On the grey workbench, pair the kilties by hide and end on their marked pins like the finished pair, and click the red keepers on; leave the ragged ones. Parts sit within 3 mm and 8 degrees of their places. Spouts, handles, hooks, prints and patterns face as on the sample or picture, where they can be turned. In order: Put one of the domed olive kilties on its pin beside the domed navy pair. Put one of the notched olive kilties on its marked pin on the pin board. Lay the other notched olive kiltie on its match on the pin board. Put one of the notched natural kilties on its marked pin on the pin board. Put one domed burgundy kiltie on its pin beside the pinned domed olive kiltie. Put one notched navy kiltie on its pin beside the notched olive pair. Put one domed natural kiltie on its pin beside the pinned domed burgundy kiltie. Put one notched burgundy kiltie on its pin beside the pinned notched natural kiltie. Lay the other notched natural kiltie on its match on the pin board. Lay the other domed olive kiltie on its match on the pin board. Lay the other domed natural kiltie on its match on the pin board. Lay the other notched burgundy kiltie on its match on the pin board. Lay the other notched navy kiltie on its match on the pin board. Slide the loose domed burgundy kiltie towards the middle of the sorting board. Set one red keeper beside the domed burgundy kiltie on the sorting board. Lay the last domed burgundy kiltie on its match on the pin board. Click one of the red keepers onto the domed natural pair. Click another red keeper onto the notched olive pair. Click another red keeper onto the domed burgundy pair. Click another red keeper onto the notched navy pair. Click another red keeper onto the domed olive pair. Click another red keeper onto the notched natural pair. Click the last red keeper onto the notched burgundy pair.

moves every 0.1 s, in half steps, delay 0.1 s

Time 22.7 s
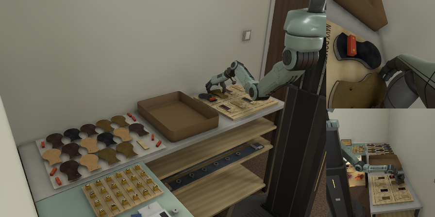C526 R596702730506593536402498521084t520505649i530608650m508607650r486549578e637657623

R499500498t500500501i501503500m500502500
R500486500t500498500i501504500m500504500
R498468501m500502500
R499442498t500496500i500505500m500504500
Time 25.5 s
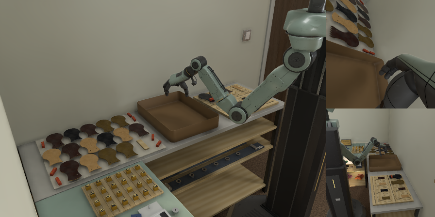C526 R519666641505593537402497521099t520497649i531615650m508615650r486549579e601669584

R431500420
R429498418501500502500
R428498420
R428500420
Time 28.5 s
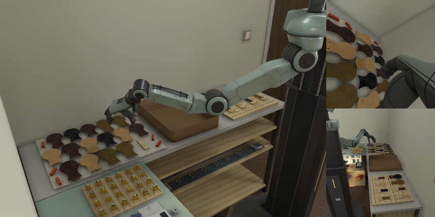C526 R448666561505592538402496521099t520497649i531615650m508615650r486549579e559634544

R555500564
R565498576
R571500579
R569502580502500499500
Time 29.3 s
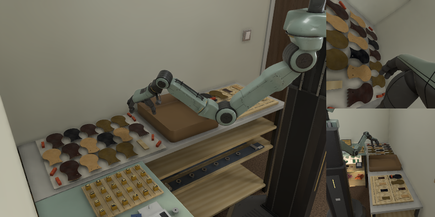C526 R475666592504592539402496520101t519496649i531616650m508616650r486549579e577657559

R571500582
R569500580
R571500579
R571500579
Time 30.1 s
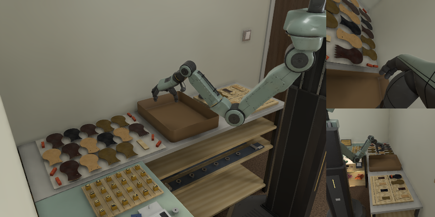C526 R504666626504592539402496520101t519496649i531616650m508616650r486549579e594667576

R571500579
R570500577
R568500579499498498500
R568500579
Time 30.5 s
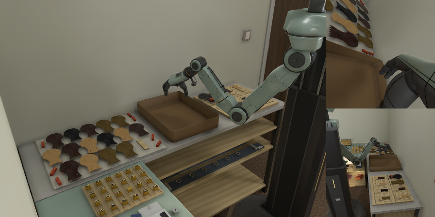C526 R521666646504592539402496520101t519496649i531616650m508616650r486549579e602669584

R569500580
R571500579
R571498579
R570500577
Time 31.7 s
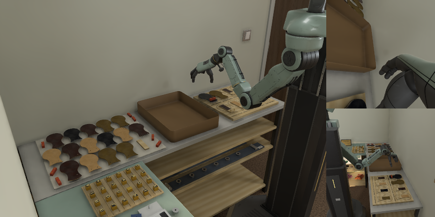C526 R568666699504592538402497519101t519496649i531616650m508616650r486549579e623662612

R570498577
R570498577
R570500577
R564504571
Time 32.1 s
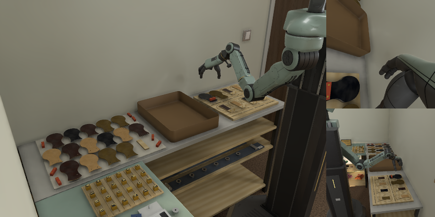C526 R583666718504592539402496519101t519496649i531616650m508616650r486549579e630656622

R539520543
R515538514
R500528500
R497510497
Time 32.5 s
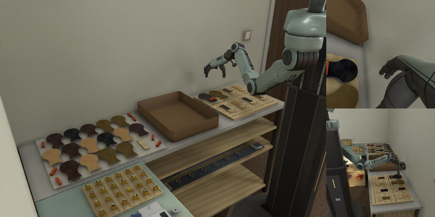C526 R592671728504592539402496519101t519496649i531616650m508616650r486549579e635651627

hold
hold
hold
hold
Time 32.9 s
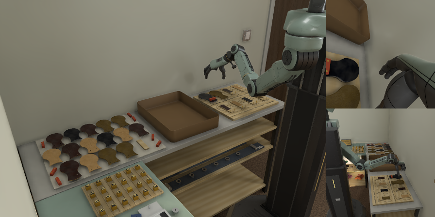C526 R592672728504592539402496519101t519496649i531616650m508616650r486549579e635652627

R499498498
R499498498
hold
hold
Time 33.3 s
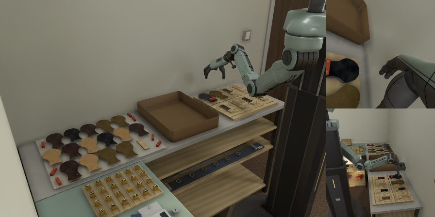C526 R592672728504592539402496519101t519496649i531616650m508616650r486549579e635652627

R510520505
R520546511
R519572510498502501500
R512586505
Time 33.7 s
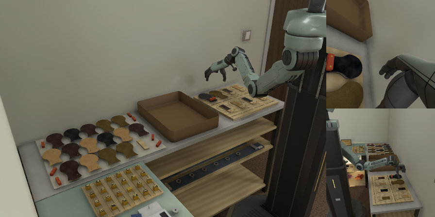C526 R594677729504592539402496519101t519496649i531616650m508616650r486549579e636653626

R507592502500502500500
R503588500
R500566500
R500544500
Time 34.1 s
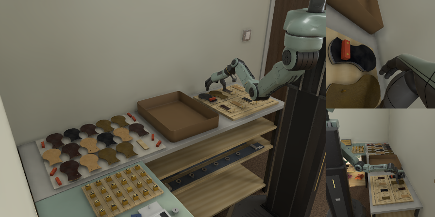C526 R596699730504592538402496520101t519496649i531616650m508616650r486549579e637656623

R499522498
hold
hold
hold
R504502502
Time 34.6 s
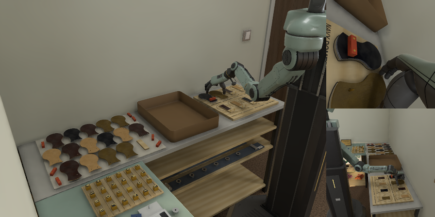C526 R596703730504592538402496520101t519496649i530616650m508616650r486549579e637657622

R508502503502502499500
R510502505t501500500
R508502506500500500500t501500500
Ri500498501
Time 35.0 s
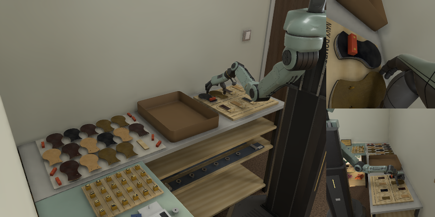C526 R597703730505592539402497521102t519496649i531617650m508616650r486549579e638658622

Rt501500500
R497502497t501500500
R496504495i500498500
R493502495
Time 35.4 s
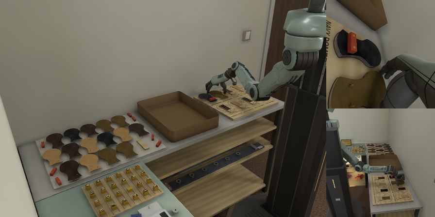C526 R597703731505592539402496521102t519496649i530617650m508616650r486549579e638657622

R493502495i501499500
hold
Ri502500500
hold
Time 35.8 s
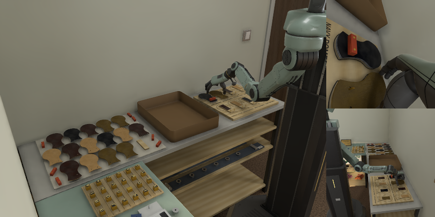C526 R596703730505592539402496521101t519495649i530615650m508616650r486549579e638658622

Rt502501500
R499502498i502501500
R499498498
R499492498t501501500
R500480500t500501500
R500464500t499501500i499499500m500499500
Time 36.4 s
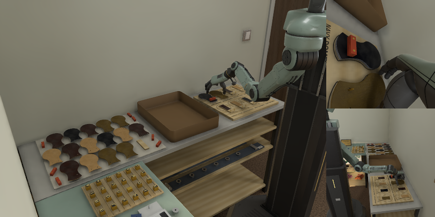C526 R596702730505592539402496521101t521497649i532616650m508616650r486549579e637658622

R499442498
R495422494t499500500
R484410485i499500500
R472408471
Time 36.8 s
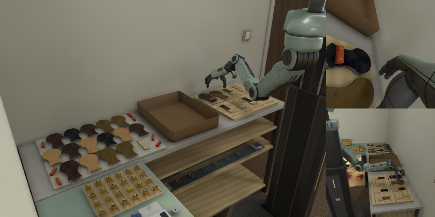C526 R595687729505592539402496521099t520497649i531615650m508615650r486549579e637656623

R458418454
R446434441
R437452430
R432466424
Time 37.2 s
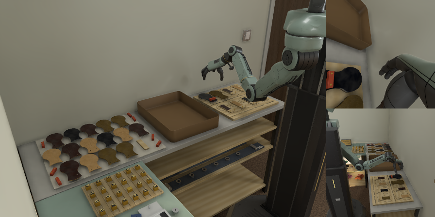C526 R587672720505592539402496521099t520497648i531615650m508615650r486549579e632657621

R428480420
R429490418
R428496420
R428498420
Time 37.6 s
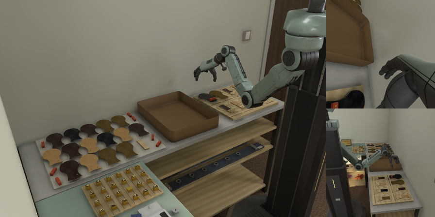C526 R570666700505592539402496521099t520497648i531615650m508615650r486549579e625663613

R428500420
R429500421
R429502421
R428500420
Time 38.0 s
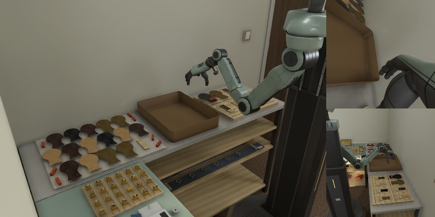C526 R554666682505592539402496521099t520497648i531615650m508615650r486549579e618667603

R428500420
R429500421
R429500421
R428500420
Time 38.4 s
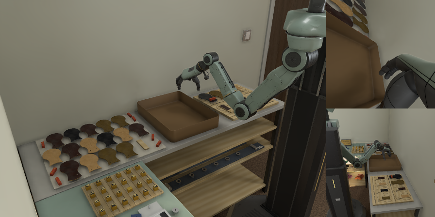C526 R540666666505592539402497521099t520497648i531615650m508615650r486549579e611669594

R429500418
R431500420
R429498421
R429498421
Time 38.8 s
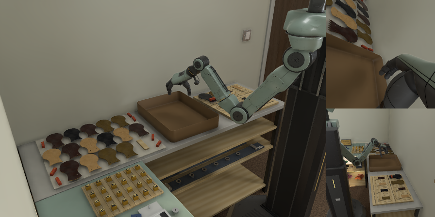C526 R523666646505592539402497521099t520497648i531615650m508615650r486549579e603670585

R429500421
R429502421
R429500421
R428498420
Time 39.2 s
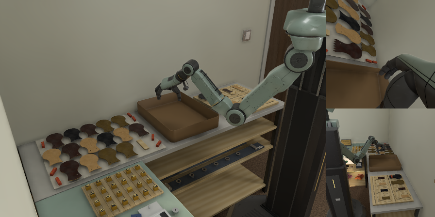C526 R507666628505592539402497521099t520497648i531615650m508615650r486549579e595668577

R429500418
R431500420
R429500421
R429498421
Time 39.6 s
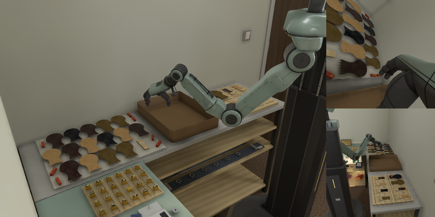C526 R491666610506592539402497521099t520497648i531615650m508615650r486549579e587664569

R431500420
R429500421
R428498420
R429498418
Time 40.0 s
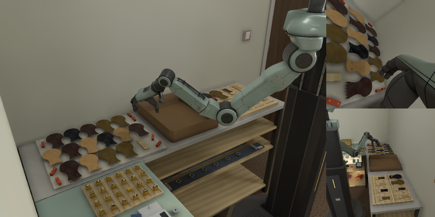C526 R475666592506592539402497521099t520497648i531615650m508615650r486549579e577657560

R431500420
R429500421
R430498423
R433498426
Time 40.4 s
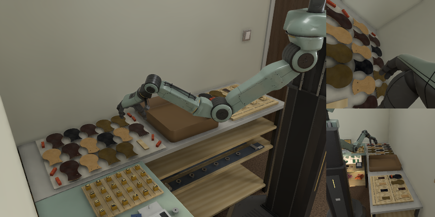C526 R461666576506592539402497521099t520497649i531615650m508615650r486549579e567647551

R444500438
R461500455
R480498477
R493498495
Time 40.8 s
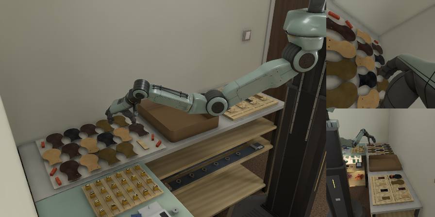C526 R449666561506592539402497521099t520497649i531615650m508615650r486549579e559634544

hold
hold
hold
hold
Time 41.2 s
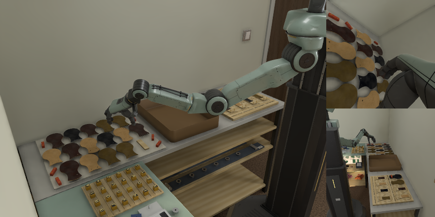C526 R448666561505592539402496521099t520497649i531615650m508615650r486549579e559633544

hold
R501500502
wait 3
R500504500
R500516500e500518500
